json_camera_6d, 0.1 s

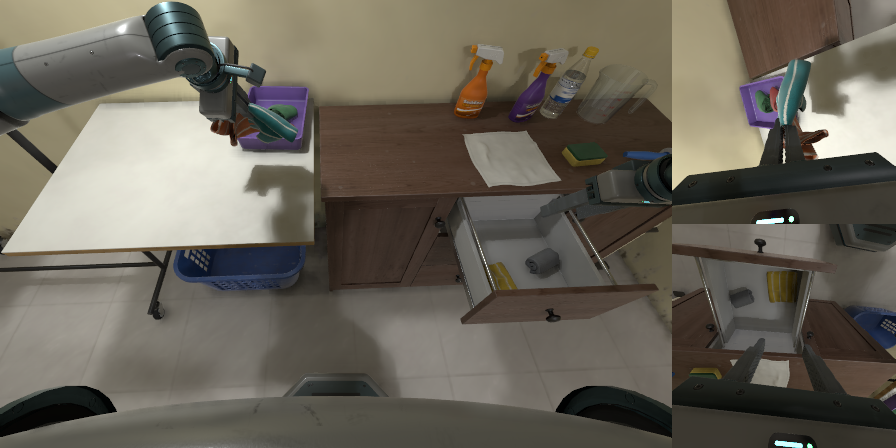R 485 -27 626, -7 21 97, -100 -3 -6, 70. L -197 -254 658, 5 -3 100, -6 100 3, 5. Base. Head 0 56. Camera 1445, 0 -56 -83
{"right": {"position": [0.485, -0.027, 0.626], "rotation": [-0.015, 0.976, -0.216, -0.997, -0.030, -0.065], "gripper": 0.070}, "left": {"position": [-0.197, -0.254, 0.658], "rotation": [0.997, 0.058, -0.046, -0.056, 0.998, 0.035], "gripper": 0.005}, "base": [0.000, 0.000, 0.000], "head": [0.000, 0.977]}

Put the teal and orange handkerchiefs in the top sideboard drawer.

{"right": {"position": [0.485, -0.027, 0.625], "rotation": [-0.015, 0.976, -0.215, -0.997, -0.029, -0.064], "gripper": 0.070}, "left": {"position": [-0.197, -0.254, 0.658], "rotation": [0.997, 0.057, -0.046, -0.056, 0.998, 0.036], "gripper": 0.000}, "base": [0.002, -0.009, 0.000], "head": [0.003, 0.975]}
